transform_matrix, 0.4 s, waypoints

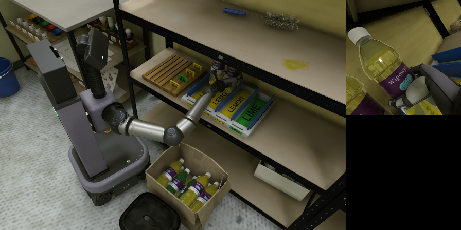R 692 -279 717, 76 65 -2, 65 -76 -2, 63, tips 10 3 105, 16 80 106, 3 78 105, -12 80 102. Base. Camera -167 -947 1521, 39 55 -74, 82 -58 0
matrix: 0.026 0.647 0.762 0.692 -0.005 -0.763 0.647 -0.279 1.000 -0.020 -0.016 0.717; gripper: 0.063; thumb: 0.010 0.003 0.105; index: 0.016 0.080 0.106; middle: 0.003 0.078 0.105; ring: -0.012 0.080 0.102
base: 0.000 0.000 0.000

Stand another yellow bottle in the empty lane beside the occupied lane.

matrix: 0.030 0.645 0.763 0.692 -0.003 -0.764 0.646 -0.280 1.000 -0.022 -0.021 0.717; gripper: 0.081; thumb: 0.013 -0.011 0.102; index: 0.018 0.090 0.104; middle: 0.004 0.087 0.105; ring: -0.011 0.088 0.102
